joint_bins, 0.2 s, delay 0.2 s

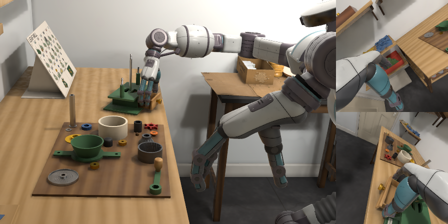R joints 102 75 -64 93 115 -72 -58, 699 -466 47, 1 -1 -100, 34 94 0, 97, tips 21 -3 154, 30 114 155, 6 115 155. L joints 37 75 43 112 81 -100 12, 546 602 289, 0 0 -100, -100 0 0, 119, tips 21 13 152, 30 -130 154, 6 -130 154. Torso joints 285. Base. Camera 714 1248 665, -5 -93 -37, -100 4 5

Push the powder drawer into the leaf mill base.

129 128 129 128 128 127 129 243 128 128 128 128 128 128 128 128 128 128 128 128 128 128 128 128 255 128 128 128 128 128 128 128 128 128 128 128 128 128
